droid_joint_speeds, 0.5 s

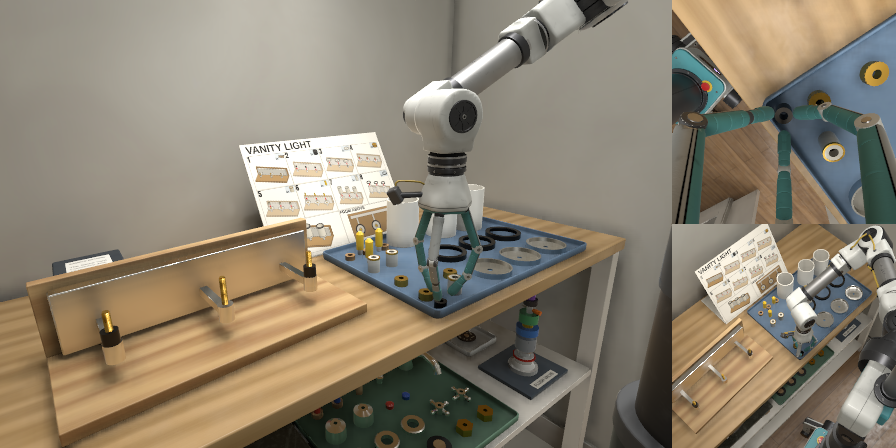R joints 80 58 -118 113 -112 60 -42, 349 -234 45, 0 0 -100, 26 -97 0, 24, tips 0 -19 199, 16 9 199, -15 9 200. Torso joints 515. Base. Camera 36 349 369, 66 -69 -30, -73 -68 -3

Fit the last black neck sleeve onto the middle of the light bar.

[-0.05, -0.02, 0.00, -0.05, -0.02, -0.04, 0.00, 0.97, 0.000, 0.014, -0.003, -0.020, -0.011, -0.006, 0.020, -0.012, -0.007, 0.000, 0.000, 0.000, 0.000]
